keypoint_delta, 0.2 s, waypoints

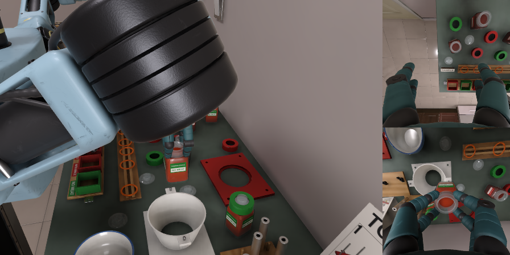R -26 335 491, 0 100 0, -19 0 98, 23, tips 19 -19 130, 19 20 130, -19 20 130, -19 -20 130. L -157 301 988, 0 100 0, 25 0 -97, 112, tips 19 66 131, 19 -66 131, -19 -66 131, -19 66 131. Base. Camera 538, 1 51 86, 100 -2 0

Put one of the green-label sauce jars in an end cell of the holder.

R438507517496501515500501486t500512496i500480492m500480492r500521492 L500500500500500500500500500 B500500500
